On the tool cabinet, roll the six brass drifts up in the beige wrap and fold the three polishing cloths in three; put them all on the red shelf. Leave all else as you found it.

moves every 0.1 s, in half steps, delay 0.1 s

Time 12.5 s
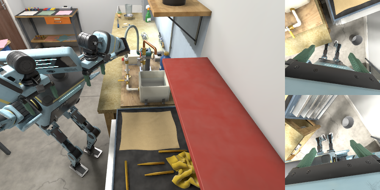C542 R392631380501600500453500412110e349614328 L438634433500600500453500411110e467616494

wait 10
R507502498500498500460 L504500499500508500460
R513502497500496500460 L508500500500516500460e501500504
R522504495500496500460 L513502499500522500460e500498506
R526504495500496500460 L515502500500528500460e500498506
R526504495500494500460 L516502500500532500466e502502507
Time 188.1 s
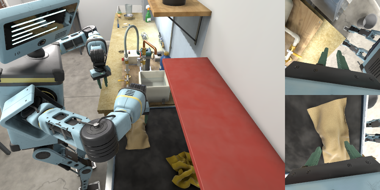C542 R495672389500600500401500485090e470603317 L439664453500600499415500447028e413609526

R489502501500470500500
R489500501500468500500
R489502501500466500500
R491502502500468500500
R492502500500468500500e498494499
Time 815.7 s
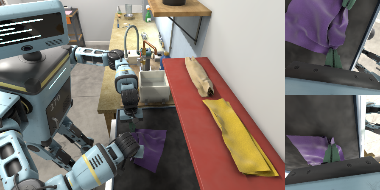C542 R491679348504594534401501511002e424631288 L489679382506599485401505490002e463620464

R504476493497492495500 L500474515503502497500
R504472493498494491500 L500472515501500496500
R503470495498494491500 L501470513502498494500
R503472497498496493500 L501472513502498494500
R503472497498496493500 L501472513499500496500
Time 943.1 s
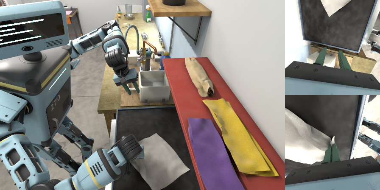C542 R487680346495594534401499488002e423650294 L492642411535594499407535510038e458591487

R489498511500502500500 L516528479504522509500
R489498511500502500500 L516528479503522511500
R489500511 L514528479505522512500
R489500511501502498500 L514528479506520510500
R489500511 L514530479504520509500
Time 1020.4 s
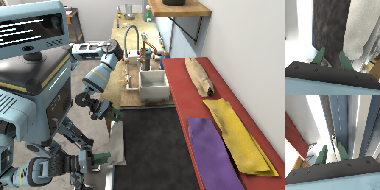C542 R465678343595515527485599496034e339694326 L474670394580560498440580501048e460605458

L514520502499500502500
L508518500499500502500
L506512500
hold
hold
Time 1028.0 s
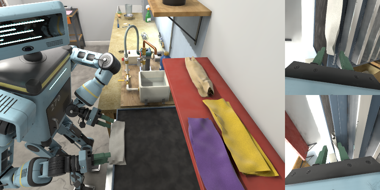C542 R465678343595515527485599496034e339694326 L459683395590543491457590505046e457615442

L502500499
L504500499
L506500500
L508498500
L510498501e501488504
L510498501499500502500
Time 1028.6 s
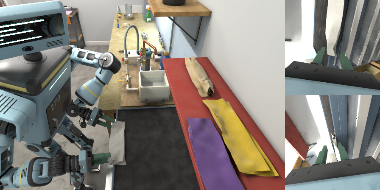C542 R465678343595515527485599496034e339694326 L461683395590544491457590505046e457614443

L510498501
L510498501
L510496501
L506492502
L502490501
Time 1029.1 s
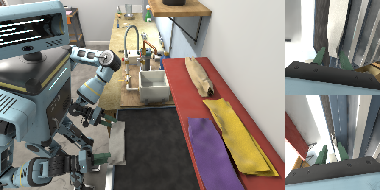C542 R465678343595515527485599496034e339693326 L464682395589544491456590505046e458612444

L500490500
L500490500
L500492500
L500494500
L500494500
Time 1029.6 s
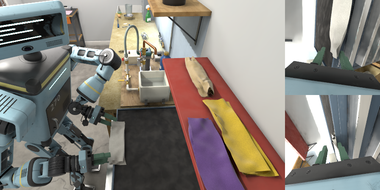C542 R465678343595515527485599496034e339693326 L464680395589544491456590505046e458611445

hold
hold
hold
L498498501
L496496501
L496494501
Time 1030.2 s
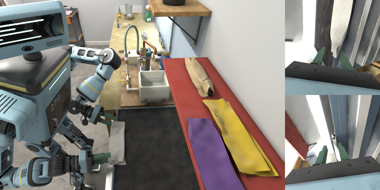C542 R465678343595515527485599496034e339693326 L463679395589544491456590505046e458610445

L498492499499502498500
L498492499
L498492501500500500500
L498490501
L500490500
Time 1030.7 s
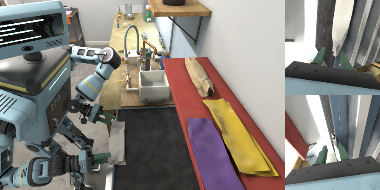C542 R465678343595515527485599496034e339693326 L462676395589544490457590505046e458609446

L501492498
L501494498
L500494500
hold
L500498500
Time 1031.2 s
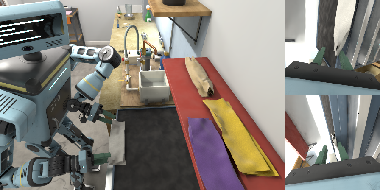C542 R465678343595515527485599496034e339693326 L462675395589544490456590505046e458608446

hold
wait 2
R502500501500500500466 L502500501500500500460
L502502501500500500460
R504500501 L502502501500500500460
R504500501 L502502501
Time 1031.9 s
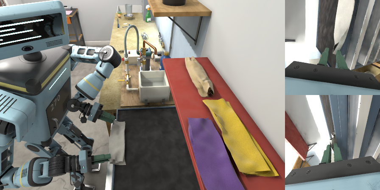C542 R465678343595515527485599496002e339694326 L463675395589544490457590505011e458608446

hold
R502500501
hold
L500502500
hold
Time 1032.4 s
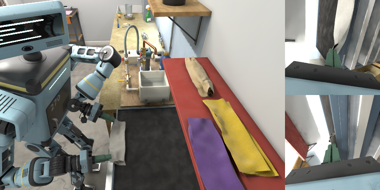C542 R466678343595515527485599496002e340694326 L463675395589544490457590505002e458608447

hold
hold
hold
hold
hold
hold
L500500500500500500539
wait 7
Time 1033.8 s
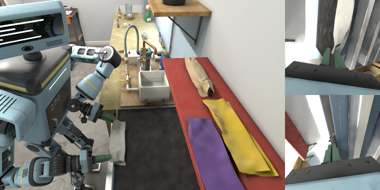C542 R466678343595515527485599496002e340694326 L463675395589544490457590505032e458608447

hold
hold
L498500499
L492500500501502498500
L488502499500506494500
L484504498498510491500e493498480
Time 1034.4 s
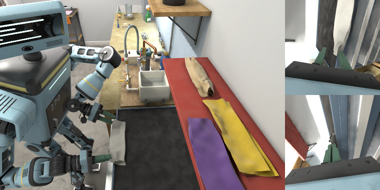C542 R466678343595515527485599496002e340694326 L462675395590543489458590505041e457609445

L484506498497512489500
L484508498497516487500
L488512499497516487500
L489516501497514489500e498520491
L491518502498512491500e501528498
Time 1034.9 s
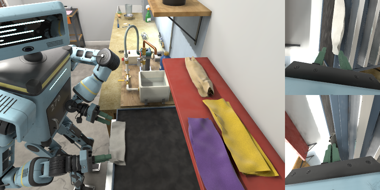C542 R466678343595515527485599496002e340694326 L458678394592532476469595508041e456611440

L496518501498510491500e502528499
L501516498496510491500e501526498
L503514497498508493500e501524502
L505510497498504493500e502522507
L504510499e504522509
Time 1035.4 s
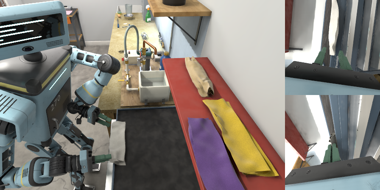C542 R466678343595515527485599496002e340694326 L458682394591524468477597508041e456618441

L504504501499502498500e504514507
L502502501e503508505
L500500500
hold
hold
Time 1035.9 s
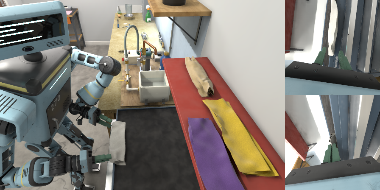C542 R466678343595515527485599496002e340694326 L458683394591522466479597507041e457619442

L502500499
L506498500e505508514
L508498500500498500500e509512521
L511498499e507510519
L511496499e507506519
